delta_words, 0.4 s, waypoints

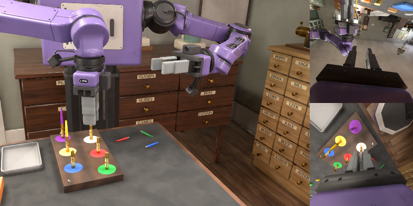R -140 302 668, 0 100 0, 7 0 100, 16. L 24 173 700, -79 -3 -62, 62 0 -79, 30. Camera 1179, 2 36 93, 100 -5 0

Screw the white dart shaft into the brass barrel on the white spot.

R right 0 ccw 61 L down 1 tipaway 0
